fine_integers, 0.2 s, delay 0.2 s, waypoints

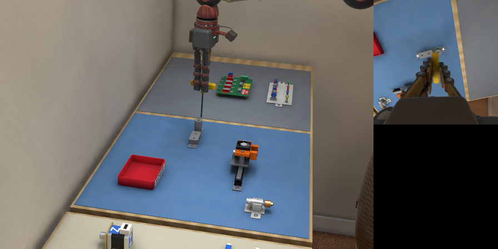R 702 102 174, 1 0 -100, 3 -100 0, 14. Camera 54 1682 844, 36 -83 -43, -91 -42 4
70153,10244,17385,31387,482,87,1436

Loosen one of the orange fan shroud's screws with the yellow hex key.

63411,16019,19039,29036,-12062,101,19
